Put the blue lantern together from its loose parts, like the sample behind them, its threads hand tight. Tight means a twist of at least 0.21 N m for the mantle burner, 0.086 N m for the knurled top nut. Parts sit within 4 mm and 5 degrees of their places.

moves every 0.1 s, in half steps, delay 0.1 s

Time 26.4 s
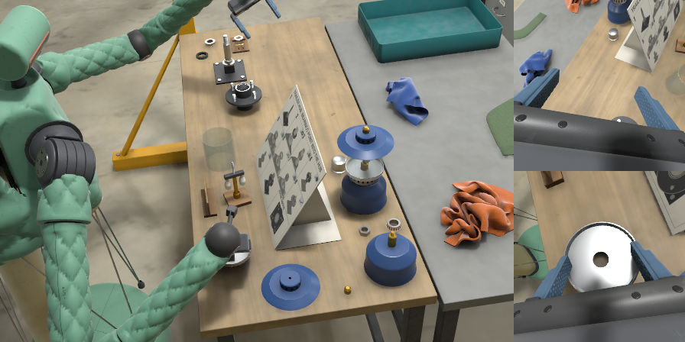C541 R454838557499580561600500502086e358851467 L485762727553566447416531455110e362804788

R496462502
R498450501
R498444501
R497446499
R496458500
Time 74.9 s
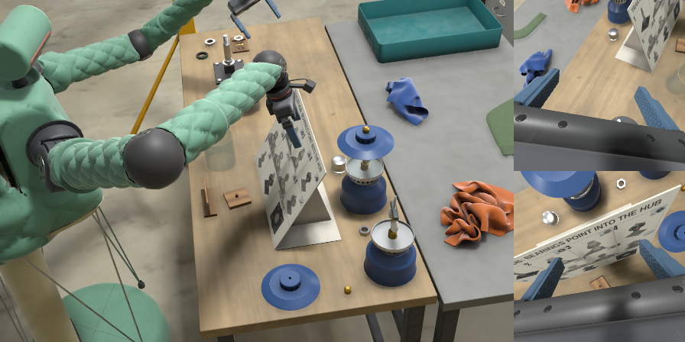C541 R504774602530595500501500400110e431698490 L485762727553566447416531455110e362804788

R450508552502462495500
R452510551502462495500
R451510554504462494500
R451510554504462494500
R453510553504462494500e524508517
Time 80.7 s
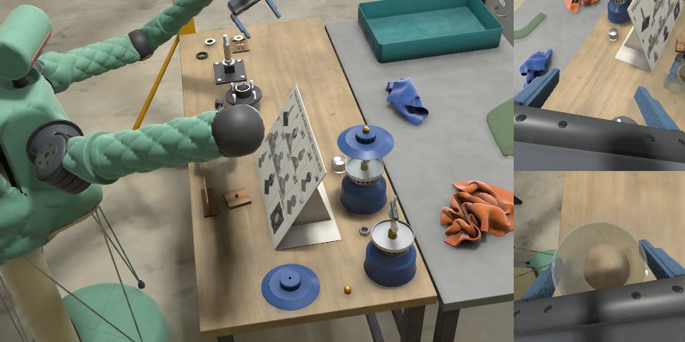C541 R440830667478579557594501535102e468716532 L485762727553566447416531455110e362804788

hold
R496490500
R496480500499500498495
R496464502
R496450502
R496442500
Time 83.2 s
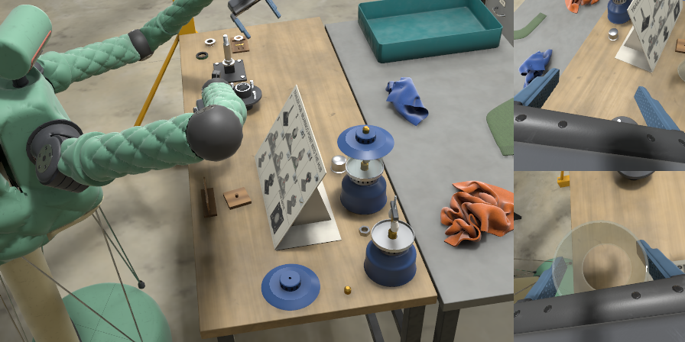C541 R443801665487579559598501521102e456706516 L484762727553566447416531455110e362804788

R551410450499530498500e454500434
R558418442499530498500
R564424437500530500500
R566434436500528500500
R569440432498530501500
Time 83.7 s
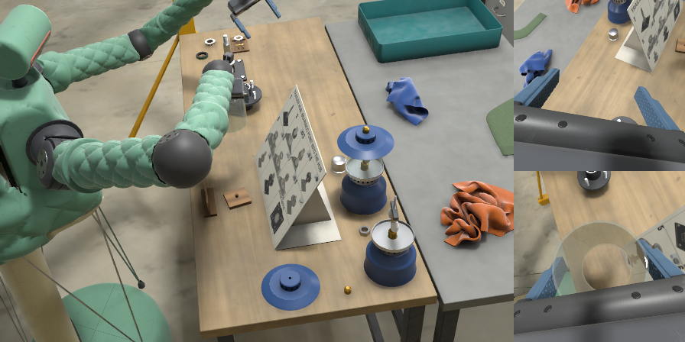C541 R457778651503579561600500495102e442706495 L485762727553566447416531455110e362804788

R572444428497530499500e469530451
R572448426499530498500
R575454422500530500500
R577456421500530500500
R577462421499530498500
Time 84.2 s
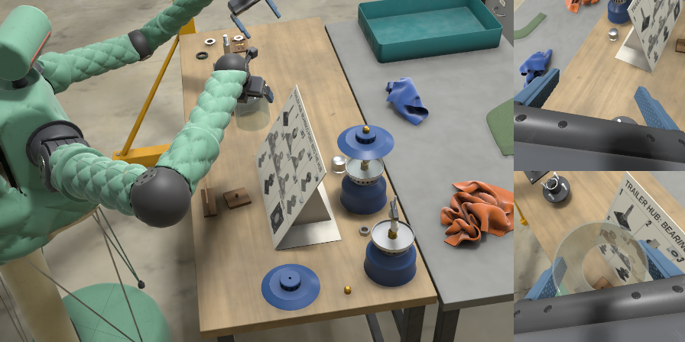C541 R477765632518579558595501469102e431716479 L485762727553566447416531455110e362804788

R577466421497530499500e487530475
R578468419497530499500
R576472420499530498500
R579472416499532498500
R581474415500532500500
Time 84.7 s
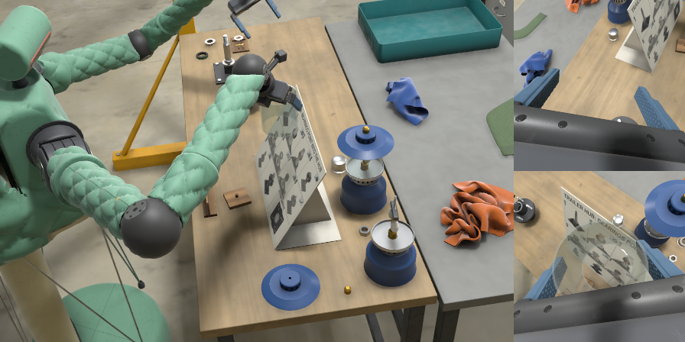C541 R498757612533579551584501445102e426727470 L485762727553566447416531455110e362804788

R577478417500530500500e499514494
R579480416497530499500e503512496
R578484414497530499500
R578486414499530498500
R580486413499532498500
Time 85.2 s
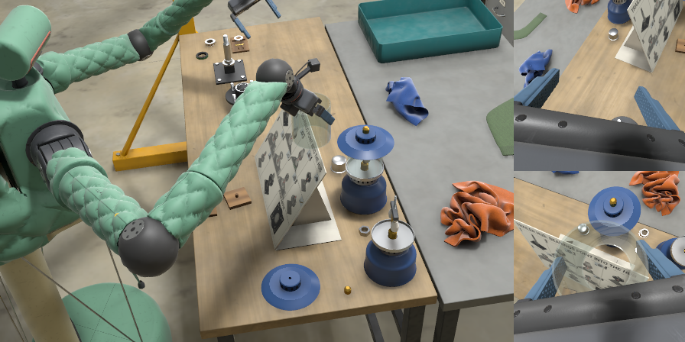C541 R519752591545580540566501425102e425734466 L485762727553566447416531455110e362804788

R580488413497530499500
R577492412498530501500
R577494412499530498500
R577500412499530498500e512480514
R579502412499532498500e513474518
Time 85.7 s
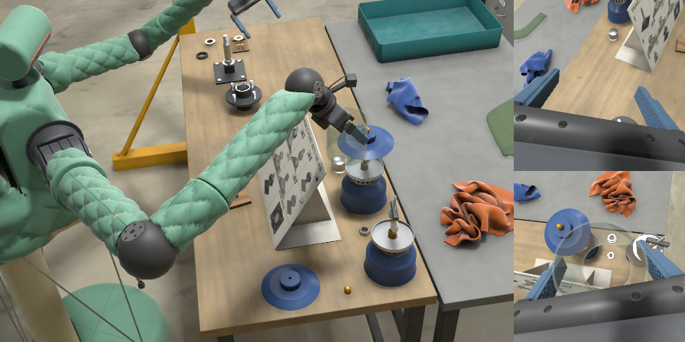C541 R541751569554580527544501410102e424734465 L485762727553566447416531455110e362804788

R577508412497532499500e515466521
R573512417497530499500
R564522423499528498500
R553528436499524498500
R532528457499518498500
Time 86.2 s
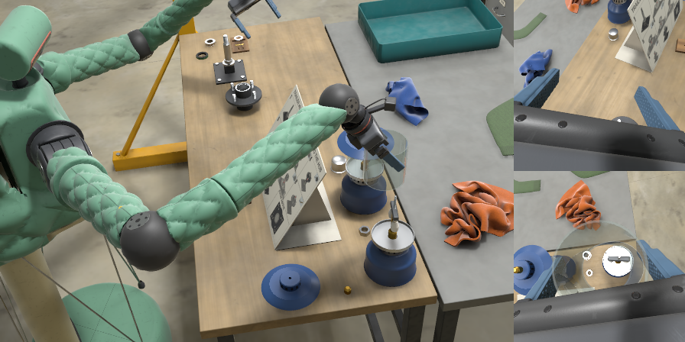C541 R561755548559580512518501402102e426731468 L485762727553566447416531455110e362804788

R514522479497512499500
R501512493
hold
hold
hold
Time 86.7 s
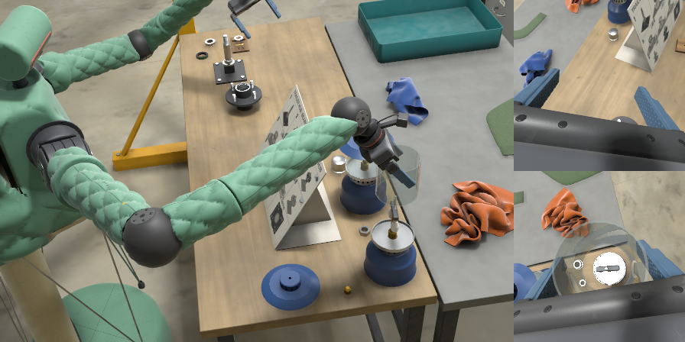C541 R566761542560579505509500400102e427730469 L485762727553566447416531455110e362804788

hold
hold
R496494500
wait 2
R495500498503500501500
R493510499
R493526499
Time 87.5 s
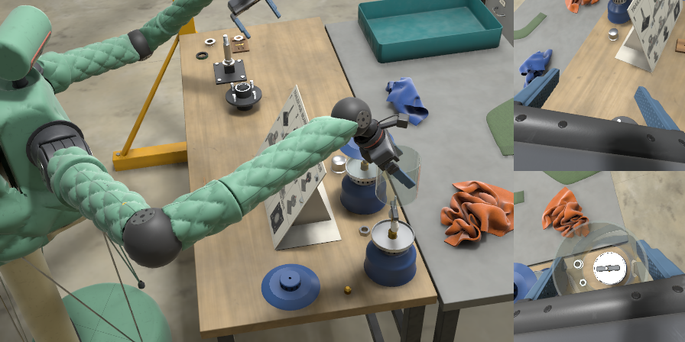C541 R567761542560580506509501400102e427730469 L485762727553566447416531455110e362804788

R496542500
R496560500e515522504
R496574500
R495582498
R495582498
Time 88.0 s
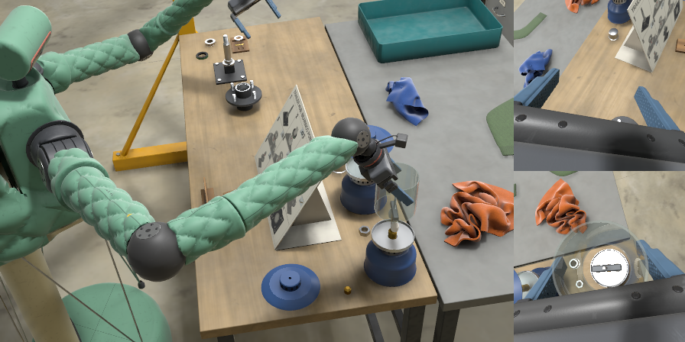C541 R567777542560580506509501400102e428738467 L485762727553566447416531455110e362804788

R493570499
R493556499
R494536501
R494518501
R493504499
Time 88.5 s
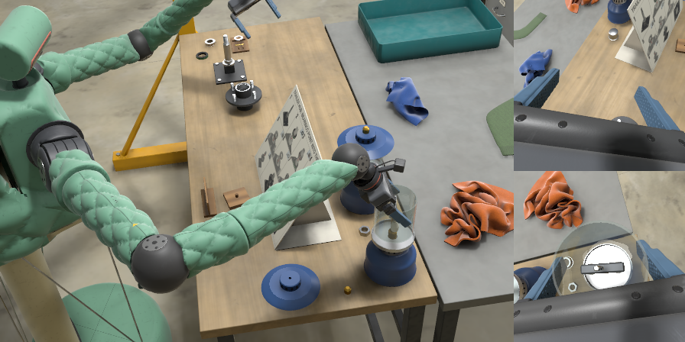C541 R567793542560580506509501400102e428745466 L485762727553566447416531455110e362804788

hold
hold
R495496498
hold
R495500498
R495502498
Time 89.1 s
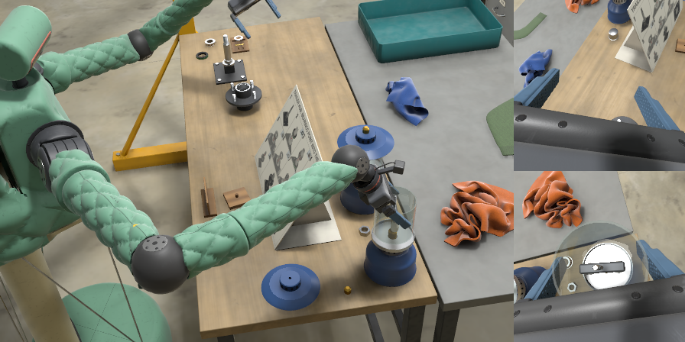C541 R566794542560580506509501400102e429746465 L485762727553566447416531455110e362804788

R495508498
R495512498
R494512496
R495510498
R493506499
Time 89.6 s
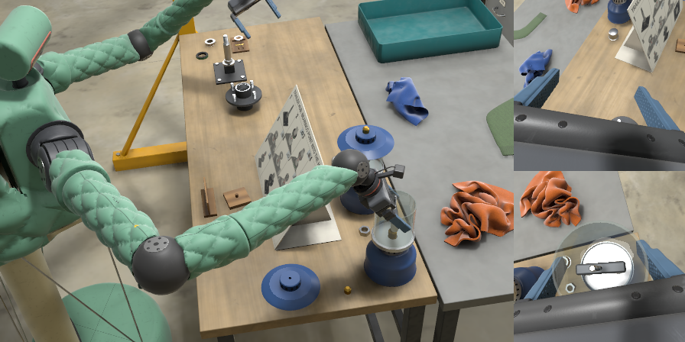C541 R567798542560580506509501400102e429747465 L485762727553566447416531455110e362804788

R493504499
hold
hold
R495498498501500502514
hold
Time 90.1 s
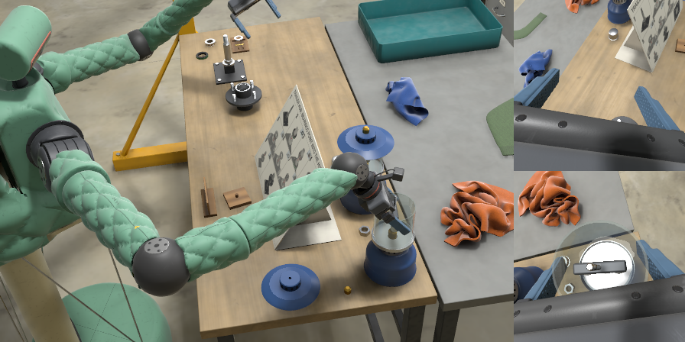C541 R566800542560580506509501400102e429748465 L485762727553566447416531455110e362804788

hold
hold
hold
hold
hold
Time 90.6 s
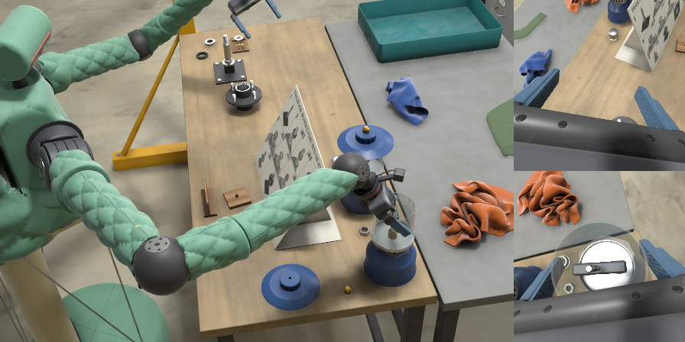C541 R567800542559580507509501400110e429747466 L485762727553566447416531455110e362804788

hold
hold
R494494496
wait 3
R493484499
R493470499
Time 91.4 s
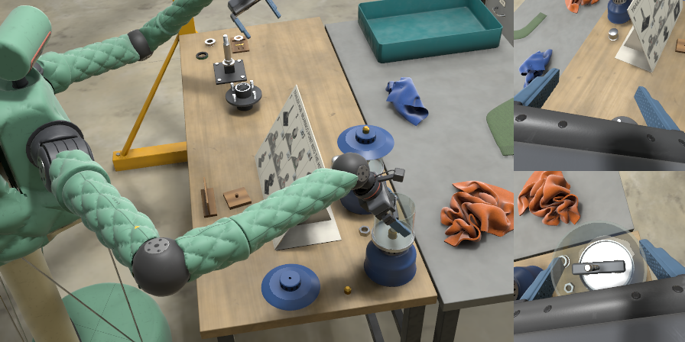C541 R566800541559580507509501400110e429748465 L485762727553566447416531455110e362804788

R496450500
R495434498
R495424498499504498500e508454516
R492418497499508498500e510448520
R487406497500512500500e509438522
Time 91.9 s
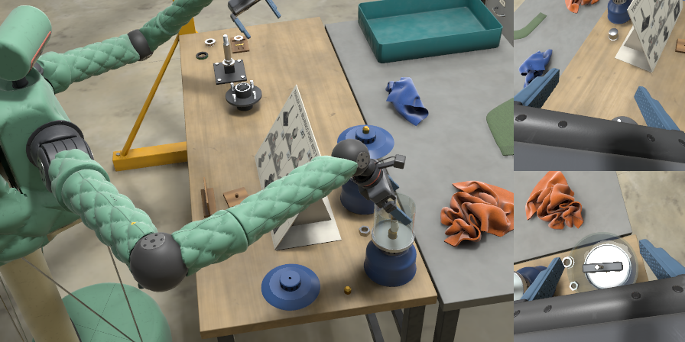C541 R566788541560580506508501400110e428744466 L485762727553566447416531455110e362804788

R479398495500516500470e500436518
R461406493499518498500e493456508
R443424488497518499500e487484496
R435460486498516501500e487516487
R432492485500514500500e493558481
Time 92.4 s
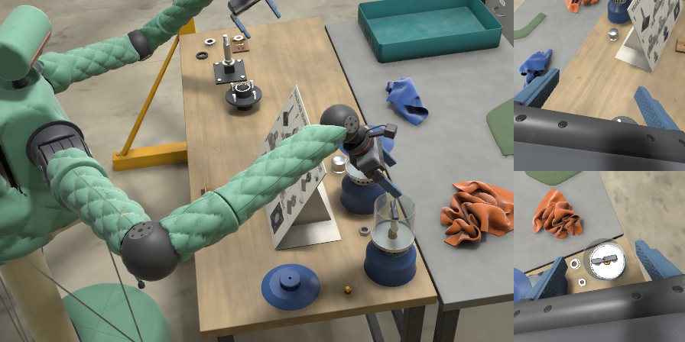C541 R559765540561579497495501400089e425737465 L484762727553566447416531455110e362804788

R432514485500514500500e504616480
R438524488500512500500e515642490
R445532492499512503500e516638505
R443534493498512501500e508614507
R437546491498514501500e492588502
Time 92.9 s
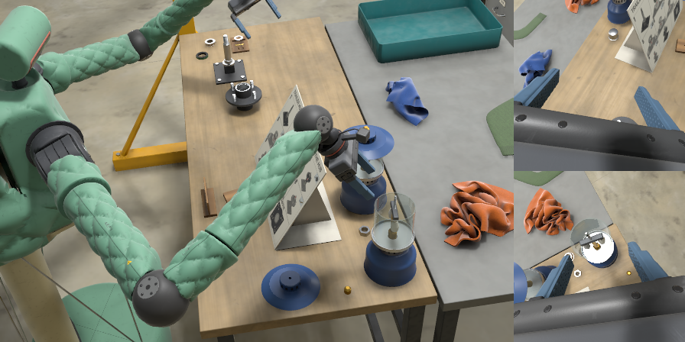C541 R545767537560579491484501401080e427772462 L485762727553566447416531455110e362804788

R434548488497514499500e482576500
R431554487499516498500e477586503
R426572486500518500500e472598507
R425580488498520501500e470596511
R425586488498522501500e462590510
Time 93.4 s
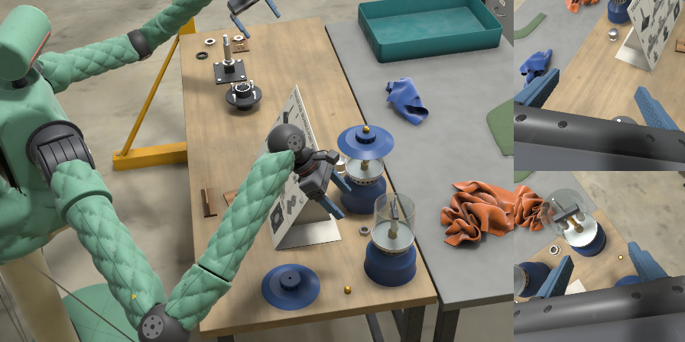C541 R528781534559579483470501404080e421801463 L484762727553566447416531455110e362804788

R425584488498522501500
R425586488498520501500
R427588487498520501500
R428590487500522500500
R432588489500522500500
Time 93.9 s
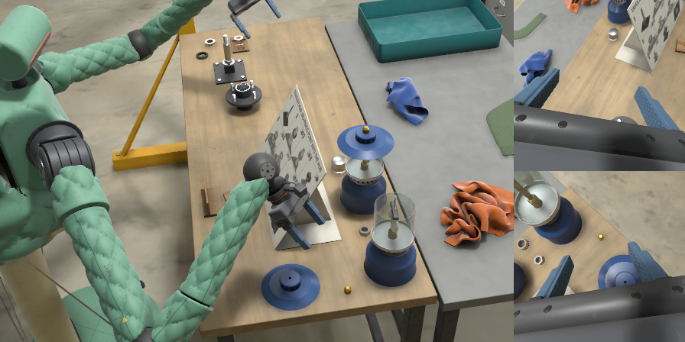C541 R510804530555579471454500411080e408825465 L484762727553566447416531455110e362804788

R439582490498520501500e442520487
R449572492498516501500e447478466
R463552494500512500500e465464466
R477534498500508500500e485472479
R488514499e500482491
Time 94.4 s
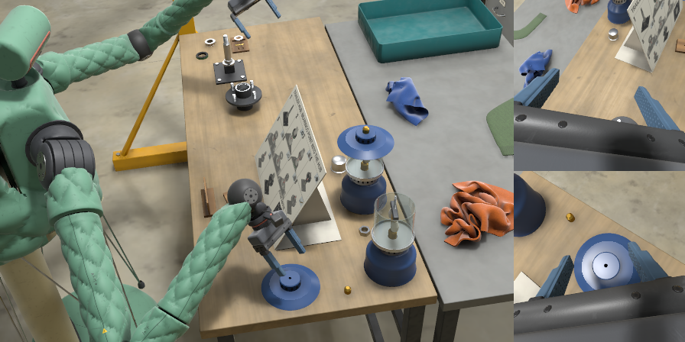C541 R496824527550578463440500420080e392830461 L484762727553566447416531455110e362804788

R496504500
hold
hold
hold
hold
R498496501
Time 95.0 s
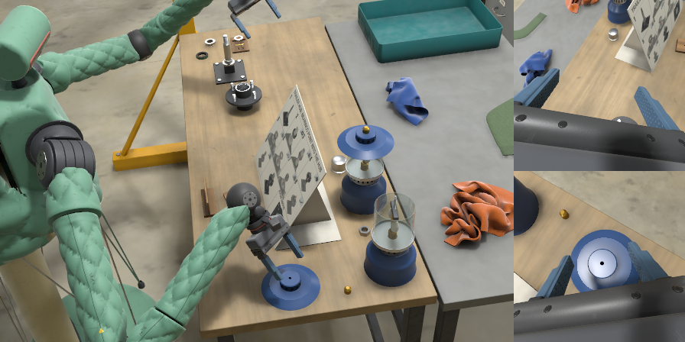C541 R495827527549578462439500421080e390829460 L485762727553566447416531455110e362804788

R501496502
hold
hold
hold
R496504502e506486495
R496512502e505474488
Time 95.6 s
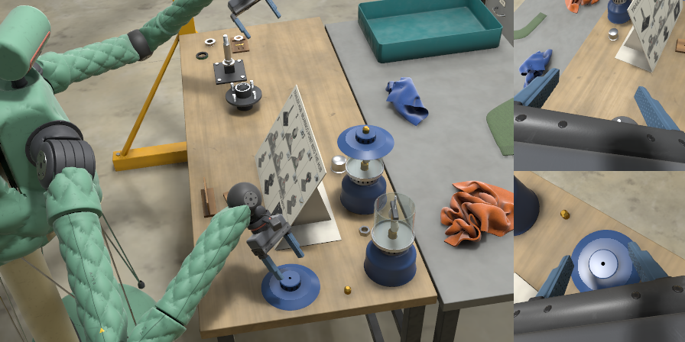C541 R496827527549578462439500421080e391829460 L485762727553566447416531455110e362804788

R496528502e500462482
R497538504503500501500e498456479
R497544504e500450478
R498544501e503450479
R497534499e508454485
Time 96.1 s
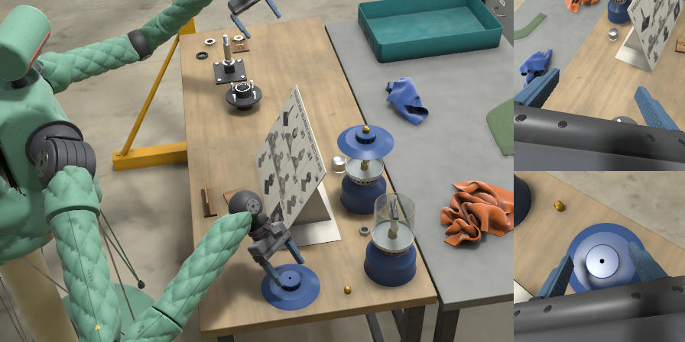C541 R496835528548579462439500421080e389821455 L485762727553566447416531455110e362804788

R497524499e508466489
R496512502e511478495
R496504502e511488499
hold
hold
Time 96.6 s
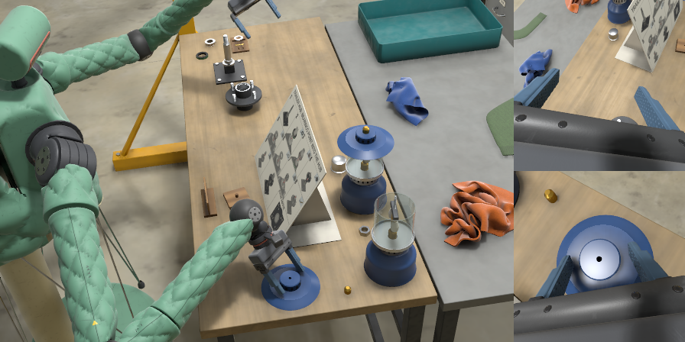C541 R496842528549579463439500421080e388815452 L485762727553566447416531455110e362804788

R498496501500500500471
hold
hold
hold
hold
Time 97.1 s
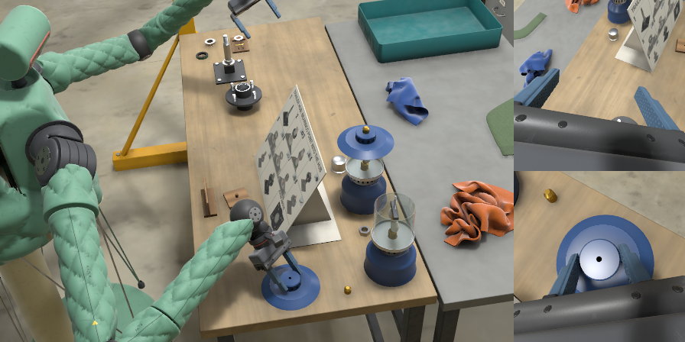C541 R496842528548579463439500421056e388815452 L485762727553566447416531455110e362804788

hold
R497494499500500500494
R497488499
R497480499
R496464502
R496450502
R496440502
